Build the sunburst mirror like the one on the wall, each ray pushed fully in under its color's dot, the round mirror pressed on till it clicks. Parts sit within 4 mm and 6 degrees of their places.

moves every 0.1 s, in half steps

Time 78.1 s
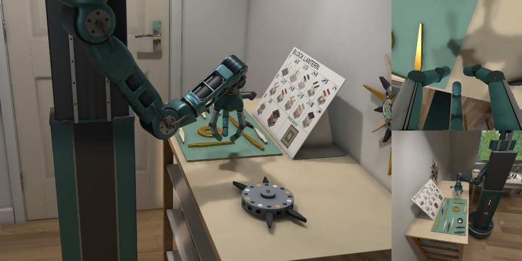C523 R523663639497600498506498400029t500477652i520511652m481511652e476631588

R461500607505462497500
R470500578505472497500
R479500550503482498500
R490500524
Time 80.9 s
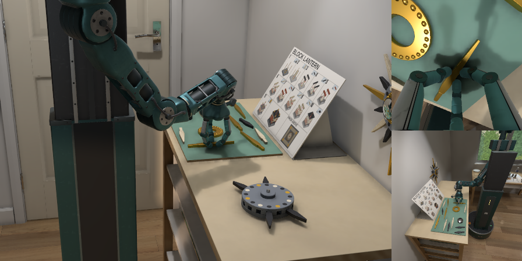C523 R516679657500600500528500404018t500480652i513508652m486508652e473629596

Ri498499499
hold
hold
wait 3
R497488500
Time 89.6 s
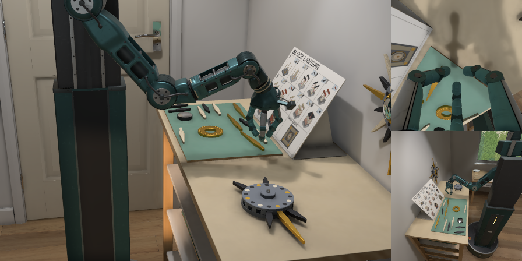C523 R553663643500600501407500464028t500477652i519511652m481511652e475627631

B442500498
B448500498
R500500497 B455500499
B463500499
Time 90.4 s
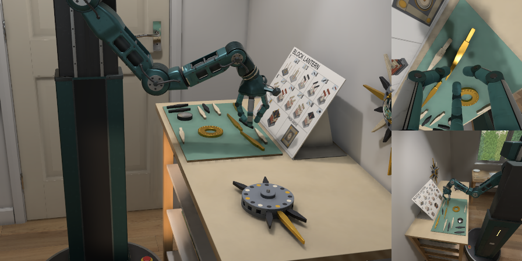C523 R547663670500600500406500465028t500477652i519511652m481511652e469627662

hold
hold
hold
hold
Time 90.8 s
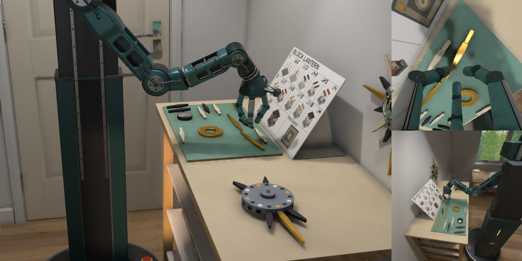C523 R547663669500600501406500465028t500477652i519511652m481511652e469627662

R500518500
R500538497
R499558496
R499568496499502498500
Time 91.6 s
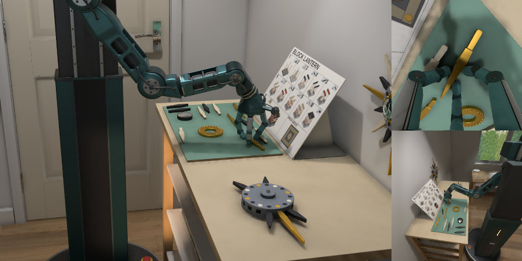C523 R547678669500600500406500466028t500478652i519511652m481511652e465629662

Rt500503500i498499500m502499500
Rt500505500i496498500m504498500
hold
Rt500505500i496498500m504498500
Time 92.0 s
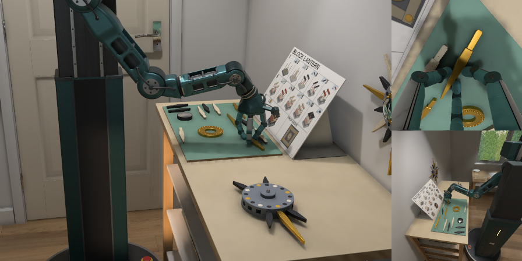C523 R547678669501600500406501466022t500481653i517510652m483510652e465629662

Rt500499500i496498500m499500500
Rt500499500i495497500
hold
R500504500t500505498i498499498m504498498
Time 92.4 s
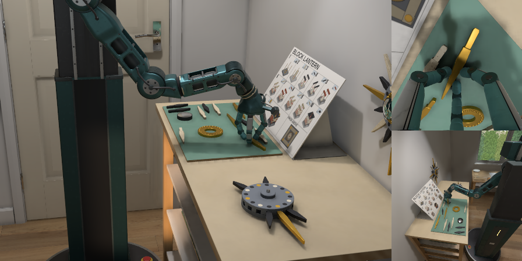C523 R547678669501600500406501466020t500480653i513508653m483510652e465629662

Rt500506498
Ri500500499m504498499
Rt500504499i499499500
Ri499498500m502499500
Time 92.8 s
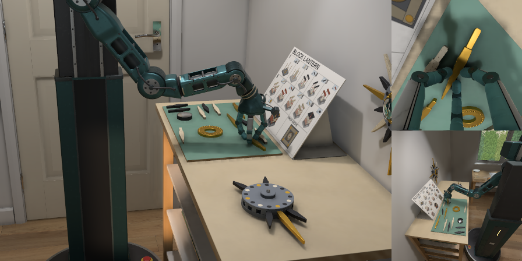C523 R548678669501600500406501466018t500481652i514508652m485509652e465629662

hold
R497500500
R500488500
R499472496i499498499m501498499
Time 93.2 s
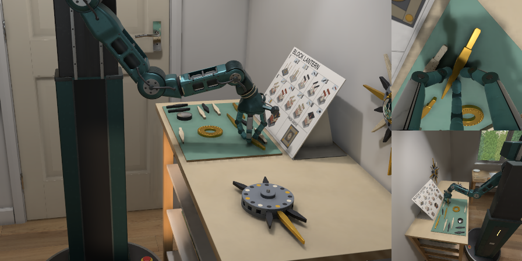C523 R547677669500600500406500466019t500481653i514508652m485509652e465629662

R498460470501498502500i499498499m501498499
R493462439503498505500i499498499m501498499
R489468405502500506500i500498499m501498499
R484474381501504504500i500498499m501498499
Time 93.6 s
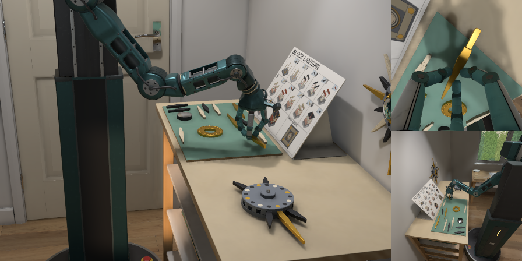C523 R545669654498600501406498465018t500481653i514508652m485509652e467628656

R481480374500508503500i500498499m501498499
R478484373500508503500i500498500m501498500
R476484374498508501500i500498500m501498500
R474484374497510500500i500498500m501498500
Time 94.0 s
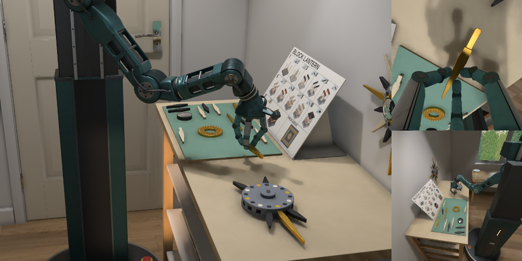C523 R540666626497600501404497471019t500481653i514508652m485509652e466627644

R474486381499510498500i499498499m501497499
R476488394498510497500i499498499m501497499
R480490421498508497500i499498499m501497499
R488492452i500498500m501497499
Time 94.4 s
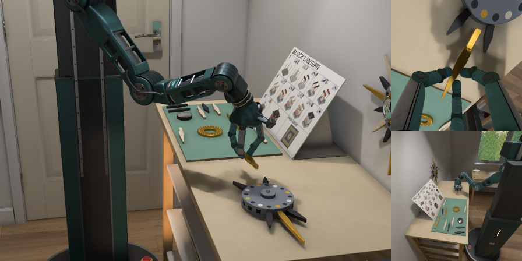C523 R535663606499600501403499477018t500481653i514508652m485509652e464625634

R495496476497502500500i500498500m501497499
Ri500498500m501497499
Ri499498499m500498499
Ri499498499m500498499
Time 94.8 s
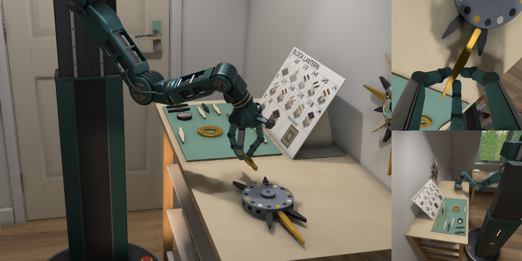C523 R535663604499600499402499478018t500481653i514508652m485509652e464624632

R498502501i499498499m500498499
R500516503i500498499m501497499
R500532503502498499500i500498500m501497500
R501550502i500498500m501498500
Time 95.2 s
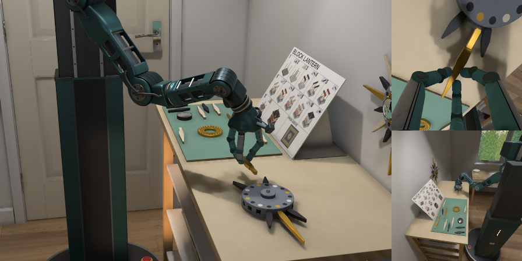C523 R535668604499600500403499477019t500481653i514508652m485509652e463625633

R501558502i499498500m500498500
R500548500i499498499m500498499
R500528497i499498499m500498499
R501512494i499498499m501497499
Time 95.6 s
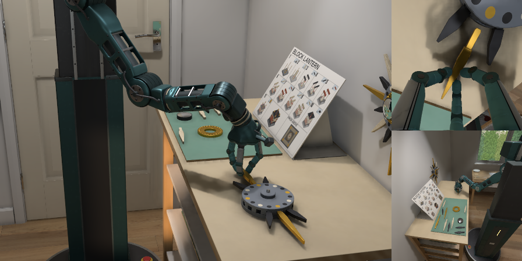C523 R535677604499600500403499477018t500481653i514508652m485509652e462626633

R503504493i500498499m501497499
R503500488i500498500m500498500
R506500484i500498500m500498500
R508500477i499498500m500498500
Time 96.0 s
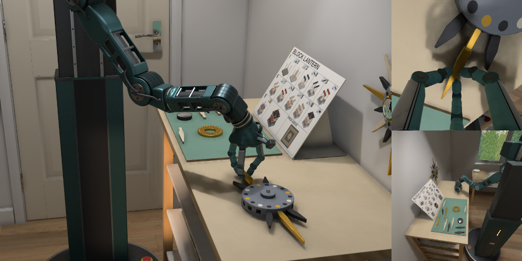C523 R536677601499600500403500477019t500481653i514508652m484509652e463625632

R511498470i499498499m501497499
R510498469i499498499m501497499
R507498475i499498499m501497499
R503500488i500498499m500498499
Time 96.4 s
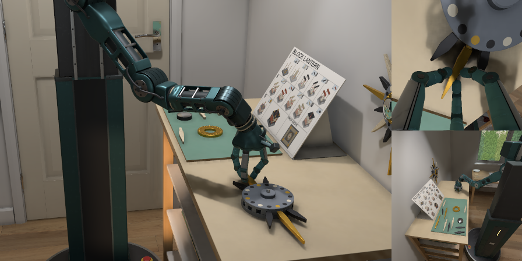C523 R538677595500600500403500477018t500481653i514508652m485509652e466620628

Ri500498499m500498499
R500500500i500498499m500498499
Ri499498500m500498500
Ri500498500m500498500
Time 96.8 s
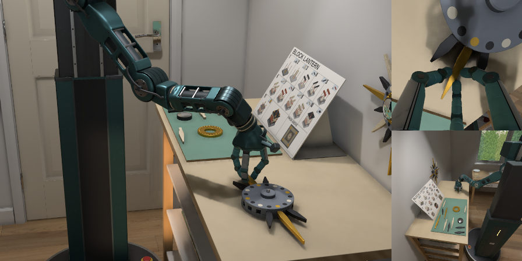C523 R538677595500600500403500477019t500481653i514508652m484509652e466620627

Rt500501500i500499500m500499500
R500496500t500499500i501500500m499500500
R500484500t500499500i501501500m499501500
R501470504t500501500i500500499m500500499
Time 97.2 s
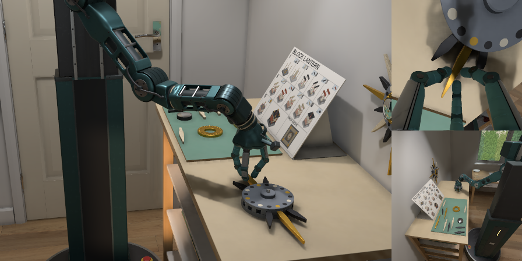C523 R538675595500600500403500477021t500480653i515509652m484509652e466620627

R504462519500498500500t500500499i501501500m499500500
R509462543500496503500t500497499i504502500m497502500
R515470580501492504500i505503501m497502501
R520480611501490504500t500497500
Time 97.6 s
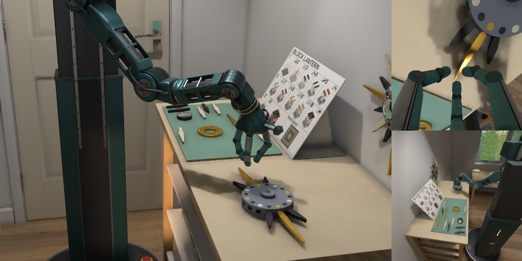C523 R541667608498600500404498473026t500478652i518510652m482511652e467621632

R520488628501488504500m498501501
R520492631502486503500
R518494632502484503500
R515496632501486502500
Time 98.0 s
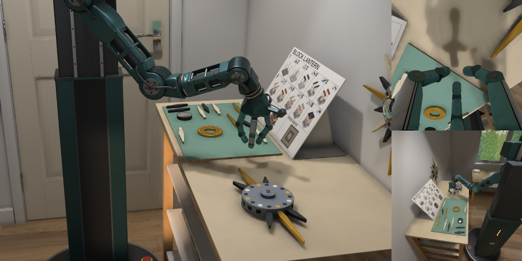C523 R545666636495600500407496463029t500477652i519511652m480511652e470624645

R513496631501486502500
R513496631501486502500
R511494632502488499500
R508494632500488497500
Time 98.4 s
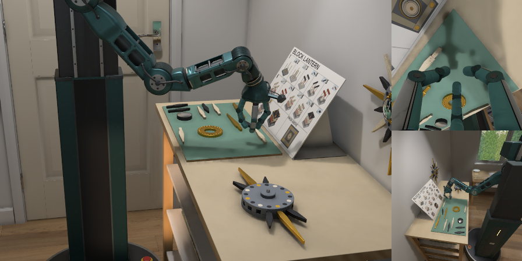C523 R548665665495600500411496454029t500477652i519511652m480511652e471624657

R505494631500488497500
R503492631502488496500
R501492625501490494500
R499494612501492494500
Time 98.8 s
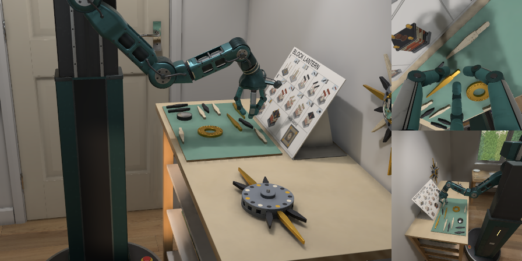C523 R549663692498600500415498447029t500477652i519511652m480511652e472623670

R501496583502494496500
R501496553502494496500
R499498526
hold
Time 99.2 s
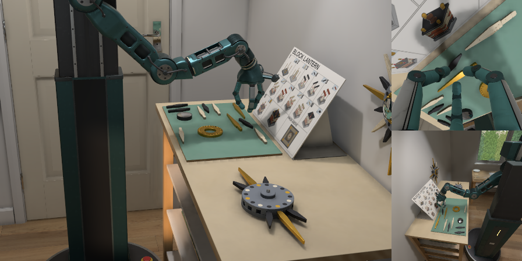C523 R549663703500600500417500444029t500477652i519511652m480511652e472622676

hold
hold
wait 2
R500500497
hold
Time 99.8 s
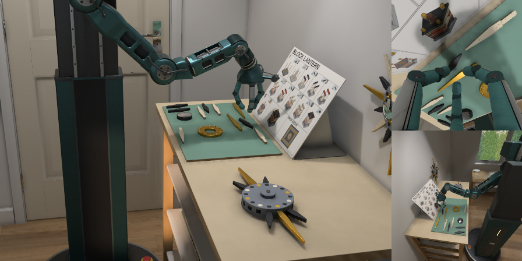C523 R549663702500600501417501444029t500477652i519511652m480511652e472622676

hold
hold
R500516500
R498538501498502501500
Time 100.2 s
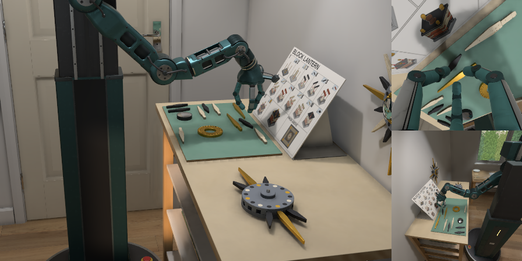C523 R549664702500600501417501444029t500477652i519511652m480511652e472622676

R497560500
R498568501
R499556498500502500500
R500534500
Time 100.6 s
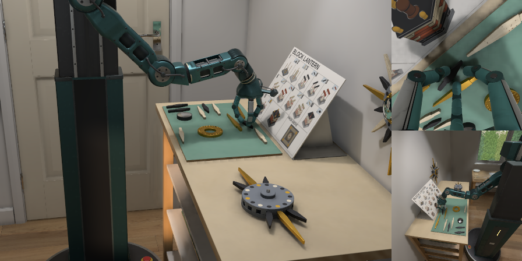C523 R549677702499600500416499446029t500477652i519511652m480511652e470623676

R500516500
hold
hold
Rt500502500i498499500m502499500
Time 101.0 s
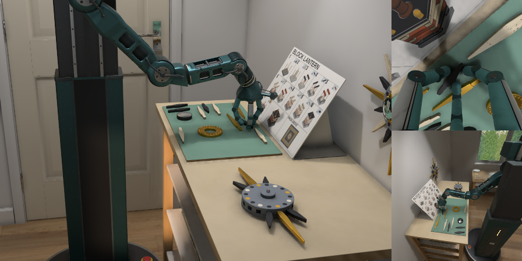C523 R549678702500600500416500446029t500477652i519511652m480511652e470624676

Rt500505500i496498500m504498500
hold
Rt500505500i496498500m504498500
Rt500499500i496498500m501500500
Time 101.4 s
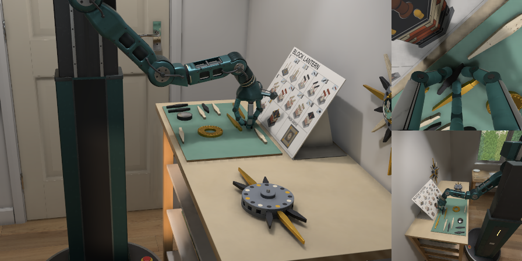C523 R549678702500600500416500446021t500481653i516509653m483510653e470624676

Rt500501500i499499500m501499500
R497504500t500503498i497498498m504498498
Ri498499498
Rt500504499i498499499
